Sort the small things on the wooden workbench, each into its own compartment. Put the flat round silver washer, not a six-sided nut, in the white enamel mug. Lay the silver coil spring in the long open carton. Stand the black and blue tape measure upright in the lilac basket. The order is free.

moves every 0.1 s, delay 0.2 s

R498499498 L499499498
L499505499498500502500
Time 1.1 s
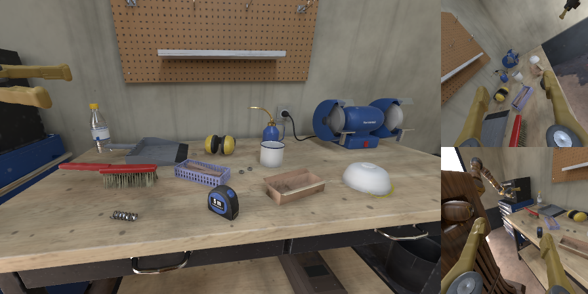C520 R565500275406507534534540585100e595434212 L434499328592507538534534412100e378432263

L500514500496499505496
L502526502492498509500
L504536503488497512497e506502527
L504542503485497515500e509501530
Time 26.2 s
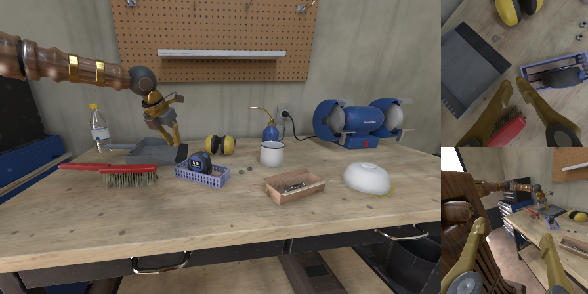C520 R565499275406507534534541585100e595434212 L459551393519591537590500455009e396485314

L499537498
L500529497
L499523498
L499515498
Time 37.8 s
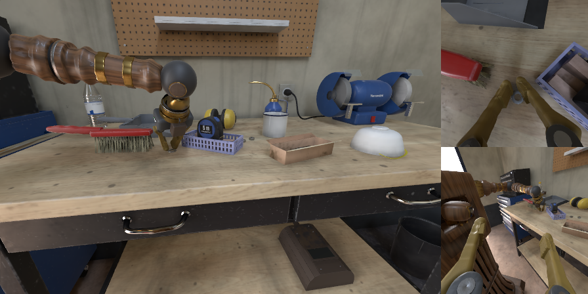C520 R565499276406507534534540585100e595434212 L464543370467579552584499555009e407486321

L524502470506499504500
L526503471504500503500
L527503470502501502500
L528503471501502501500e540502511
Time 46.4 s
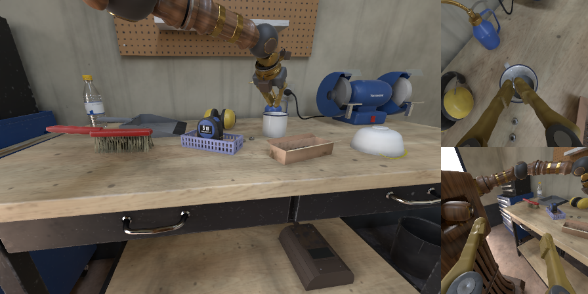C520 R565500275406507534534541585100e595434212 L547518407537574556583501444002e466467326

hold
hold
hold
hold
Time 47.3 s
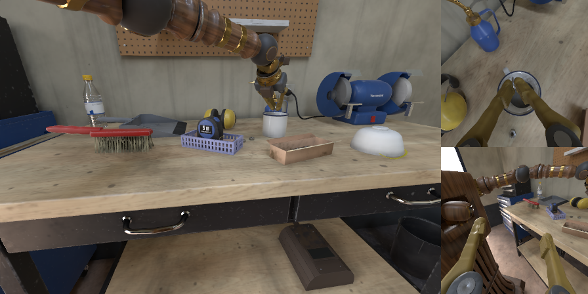C520 R565500275406507534534540585100e595434212 L549522409538573557583499445002e469470325

L497517495501500500500
L496512494
hold
L496501492501500500510
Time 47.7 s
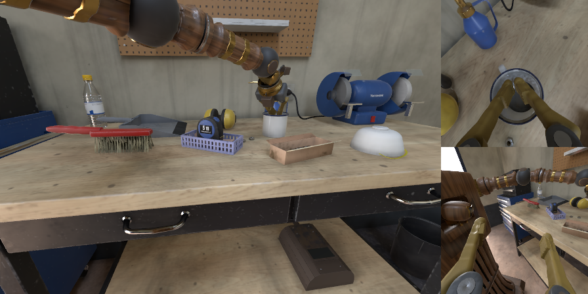C520 R565500275406507534534541585100e595434212 L550529410538572558584500445002e471474325

L496498492501500500506
hold
hold
hold
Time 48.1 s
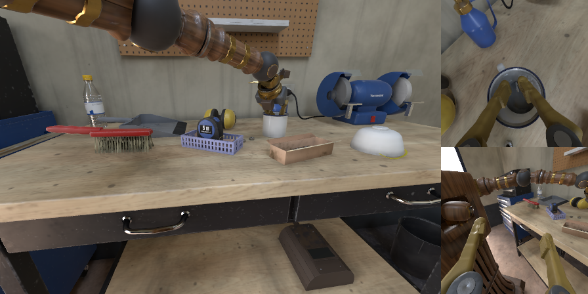C520 R565500275406507534534540585100e595434212 L550530410538572558583500445012e471475325

hold
L494487491
L493476490501500500508
L491463488
L490455486501500500534
L489454483
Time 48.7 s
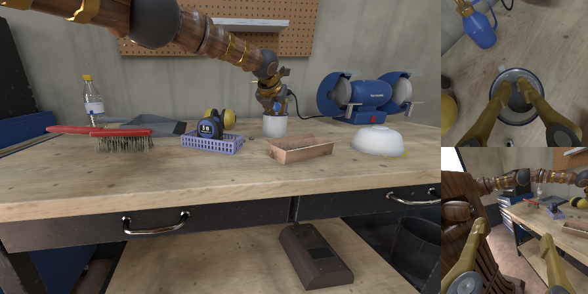C520 R565500275406507534534541585100e595434212 L550526409538572558583500445019e469470325

L488458481500500500530
L488466482
L490475486
L493486490
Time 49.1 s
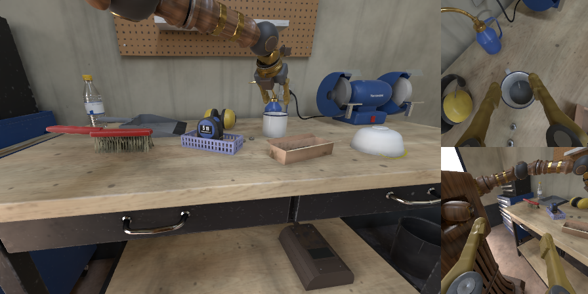C520 R565500275406507534534541585100e595434212 L547512405539572558583500445060e461460326

hold
hold
hold
hold
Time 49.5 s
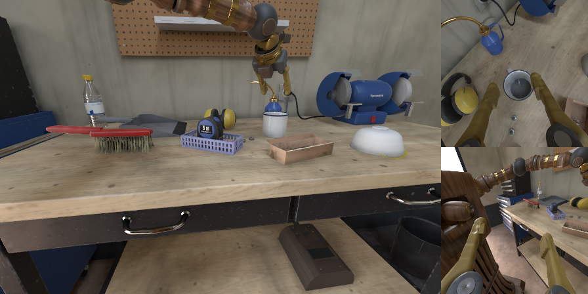C520 R565500275406507534534541585100e595434212 L545507403538572558583500445060e459458326

hold
hold
hold
hold
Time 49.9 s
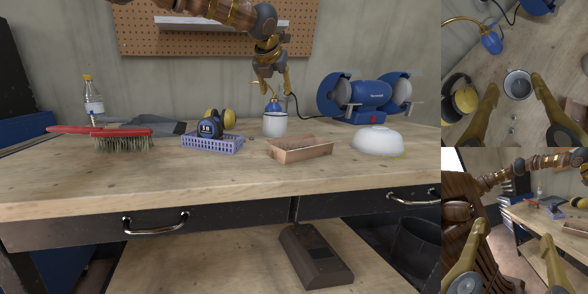C520 R565500275406507534534541585100e595434212 L545507403538572558583500445060e459458326

hold
hold
hold
hold
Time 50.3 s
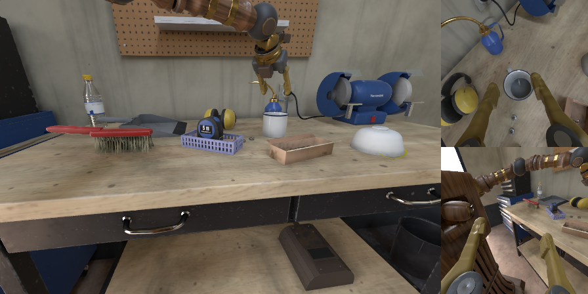C520 R565500275406507534534541585100e595434212 L545507403538572558583500445060e459458326

done
